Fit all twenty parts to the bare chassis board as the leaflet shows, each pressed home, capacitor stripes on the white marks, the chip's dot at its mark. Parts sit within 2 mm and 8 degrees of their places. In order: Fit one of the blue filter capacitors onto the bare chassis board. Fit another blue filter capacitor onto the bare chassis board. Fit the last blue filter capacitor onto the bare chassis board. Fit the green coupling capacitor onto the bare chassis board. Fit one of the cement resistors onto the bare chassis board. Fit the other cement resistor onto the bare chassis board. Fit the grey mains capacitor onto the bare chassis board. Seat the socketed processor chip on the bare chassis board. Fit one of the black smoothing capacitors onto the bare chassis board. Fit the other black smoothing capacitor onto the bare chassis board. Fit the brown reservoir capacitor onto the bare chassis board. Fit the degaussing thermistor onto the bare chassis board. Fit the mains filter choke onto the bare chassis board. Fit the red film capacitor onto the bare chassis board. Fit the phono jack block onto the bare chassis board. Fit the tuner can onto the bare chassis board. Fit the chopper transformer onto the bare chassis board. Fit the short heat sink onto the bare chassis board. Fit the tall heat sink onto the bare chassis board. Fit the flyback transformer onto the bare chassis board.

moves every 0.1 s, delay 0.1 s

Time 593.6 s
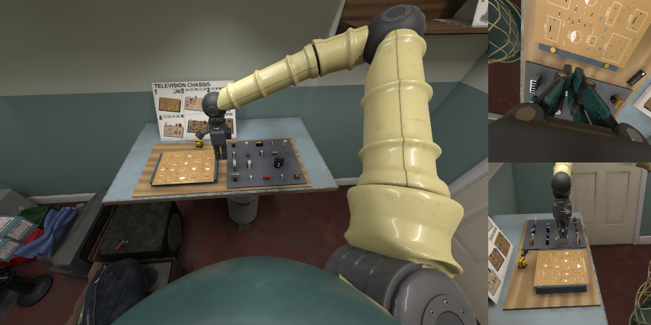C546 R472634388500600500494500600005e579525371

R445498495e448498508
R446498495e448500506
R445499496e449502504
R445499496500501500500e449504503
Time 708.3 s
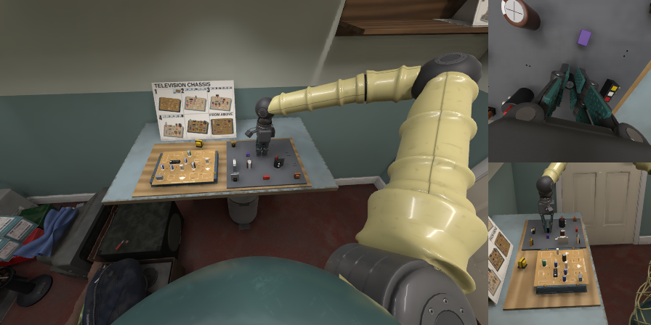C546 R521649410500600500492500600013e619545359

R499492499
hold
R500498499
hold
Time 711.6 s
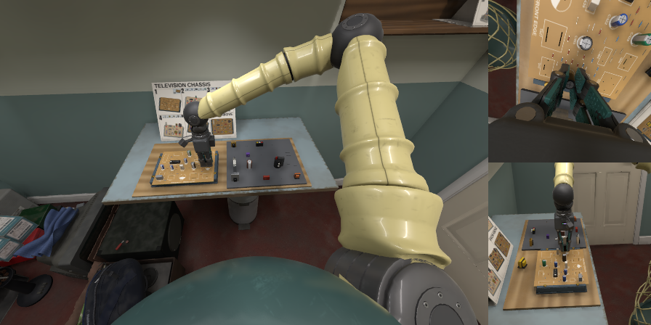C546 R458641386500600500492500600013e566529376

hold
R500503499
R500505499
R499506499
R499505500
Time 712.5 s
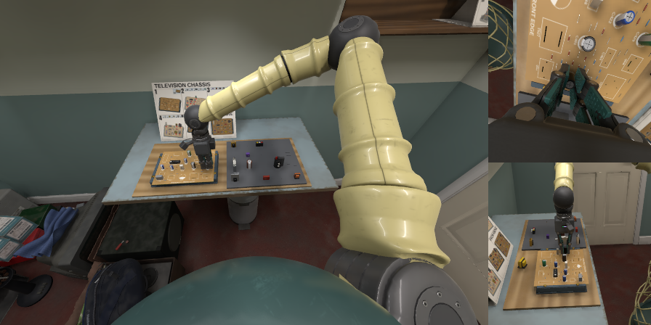C546 R458644386500600500492500600013e564530376

R500505500
R500508500
R500511500
R500512500
R500513500
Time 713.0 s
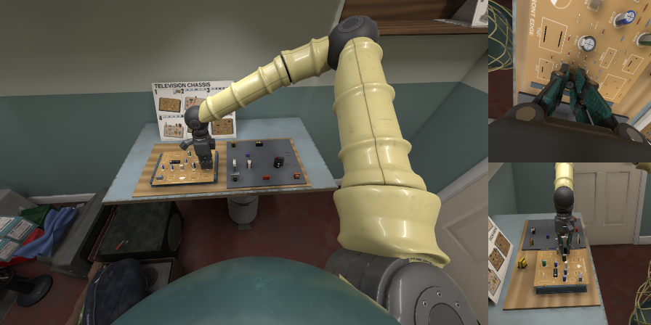C546 R458644386500600500492500600013e564530377

R500512500
R500508500
R500503500e501504501
R500500500
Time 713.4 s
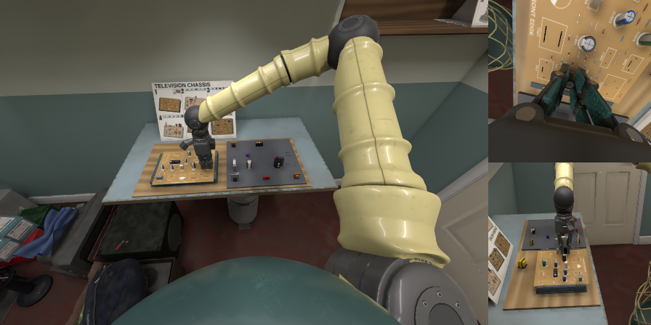C546 R458644386500600500492500600013e564530376

R500498500
R500497500
hold
hold
R499498500
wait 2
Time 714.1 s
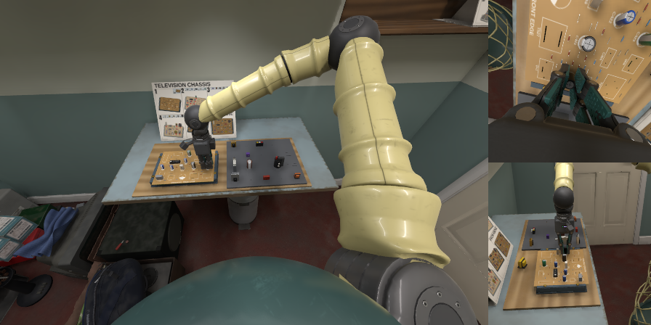C546 R458644386500600500492500600013e564530376

R500498500500500500510
hold
hold
hold
hold
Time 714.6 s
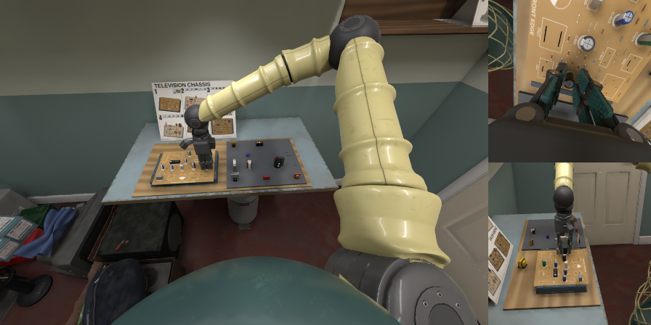C546 R458644386500600500492500600023e565530376

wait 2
R500490499
R502478500
R513470501e520489492
R526470502e534491489
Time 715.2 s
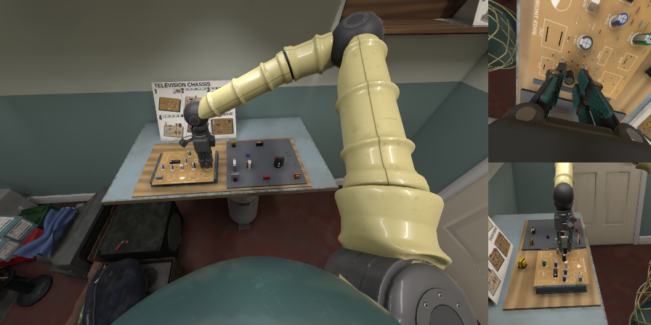C546 R459639386500600500492500600023e566528375

R539480504e543496488
R546492505500500499519e547502488
R549501505e547507488
R549506505e547510487
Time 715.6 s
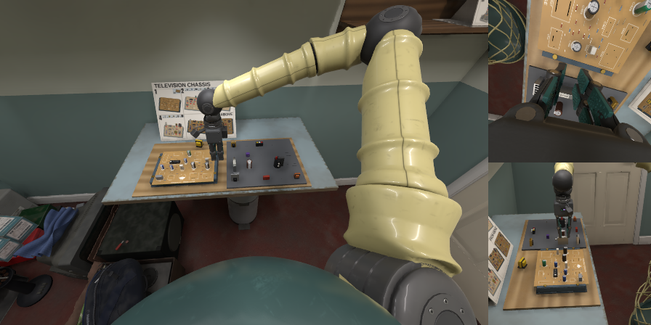C546 R474631387500600500492500600023e583526370

R549507505e548511485
R548507505e546513484
R543507505
R535509504
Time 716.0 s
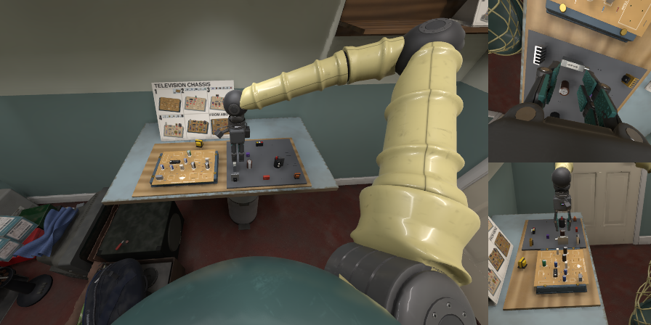C546 R495633389500600500492500600042e604531363

R521511502
R509511500
R502507500
hold
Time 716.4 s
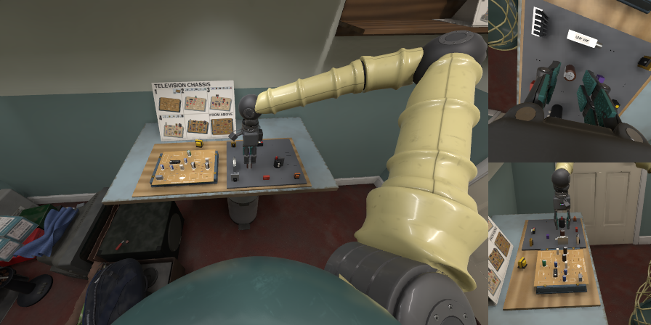C546 R506638390500600500492500600042e613535360

R500500500
hold
hold
hold
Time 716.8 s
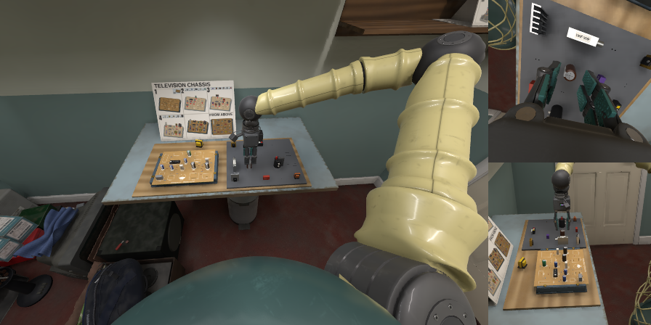C546 R506638390500600500492500600042e613535360

hold
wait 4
R499508500500500500496
R499517500e498509505
R499522500
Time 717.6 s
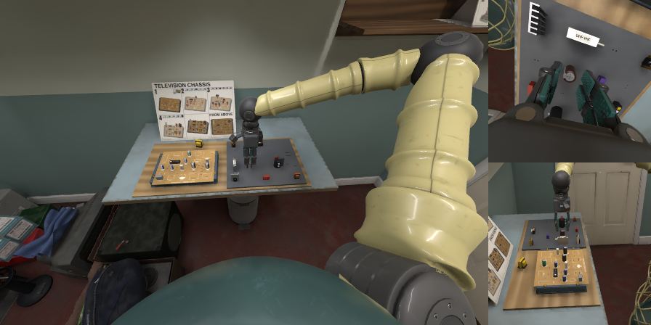C546 R505641390501600500492500600038e612535360

R500521500
R500516499
R499510499
R499505500
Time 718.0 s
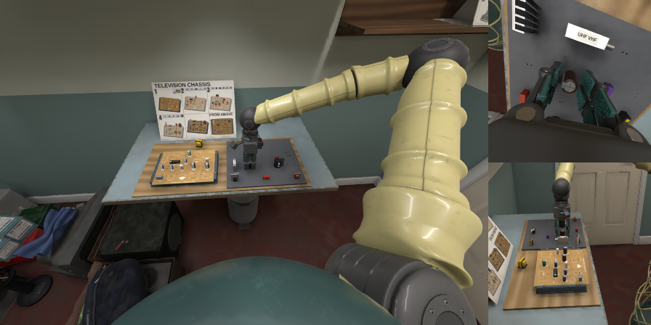C546 R505649390500600500492500600038e610538363

hold
hold
R500499499500500501462
hold
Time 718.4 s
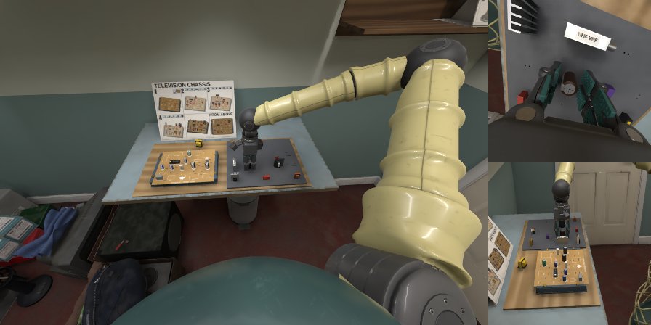C546 R505650390500600500492500600038e610539363

hold
hold
hold
R500498500
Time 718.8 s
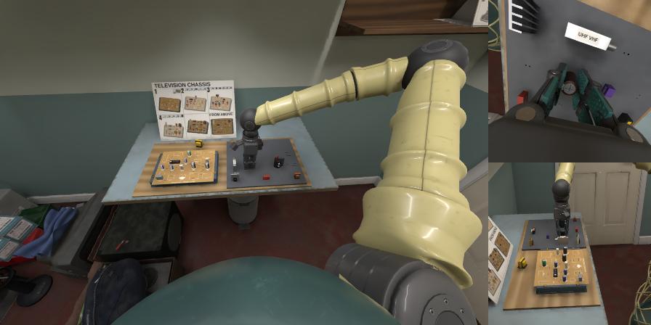C546 R505650390500600500492500600021e611539363

R500497500
R499494500
R499493499
R500495499
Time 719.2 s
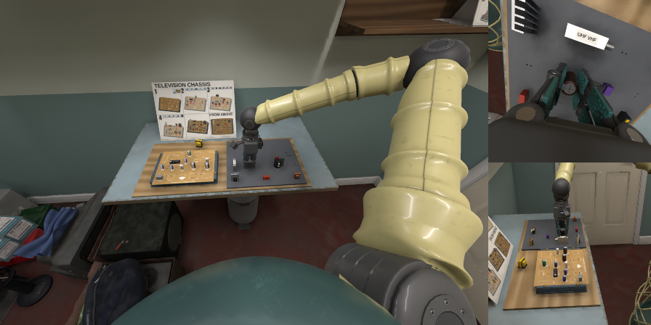C546 R505648390499600500492500600021e611539362

R500498500
hold
hold
R498488499
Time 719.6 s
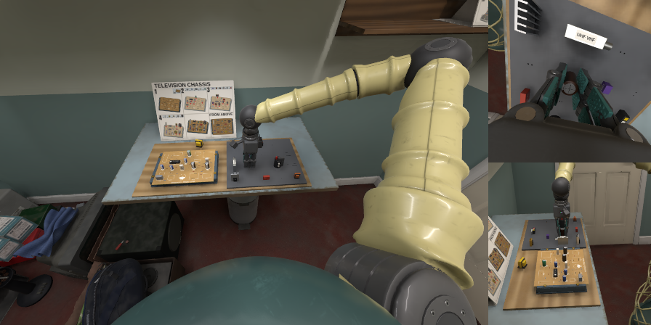C546 R505647390500600500492500600021e611538362

R493476497e499492497
R480469494e489486501
R466471491e473480507
R455480489e459480513
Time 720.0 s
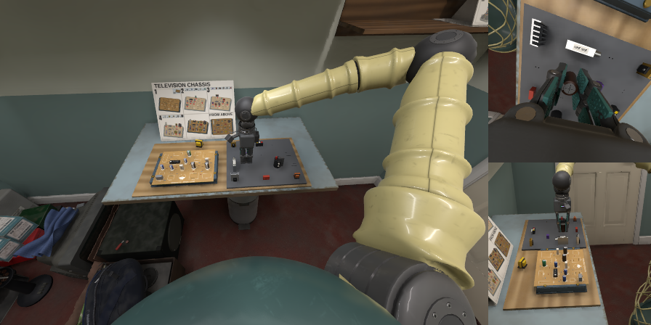C546 R497636388499600500492500600021e606532363

R449490487e452485516
R448495487500500500500e450487516
R448497487e450490515
R448497487e450492513
